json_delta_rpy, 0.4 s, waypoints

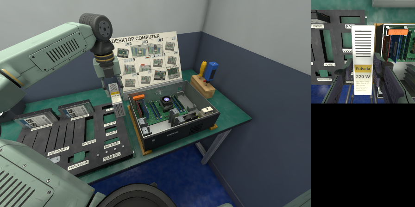R 691 -14 176, 0 1 -100, 1 -100 -1, 40. Base. Camera 233 -30 513, 67 -26 -69, -36 -93 0

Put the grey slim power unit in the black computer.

{"arm": {"position": {"x": 2.7, "y": -148.2, "z": 12.3}, "rotation": {"roll": -0.2, "pitch": -0.1, "yaw": 0.0}, "grip": 0.21}, "base": {"forward": 0.1, "left": 0.1, "turn_left": 0.0}}
